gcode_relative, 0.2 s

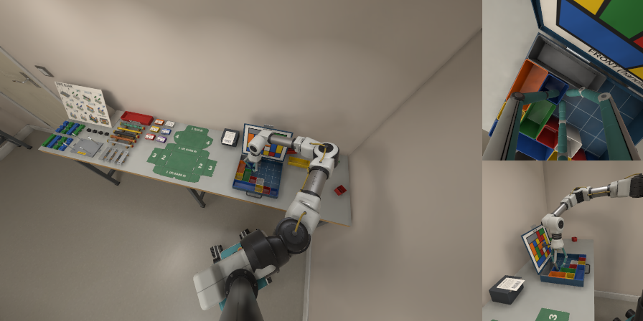R 509 -346 894, 4 2 -100, -62 -78 -4, 17, tips 0 -15 199, 13 8 199, -13 7 199. Base. Head -25 60. Camera 38 -39 1980, 45 -21 -87, -43 -90 0

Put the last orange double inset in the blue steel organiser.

G91 G1 X-0.9 Y-1.1 Z16.0 A0.0 B0.0 C0.0 S17.2
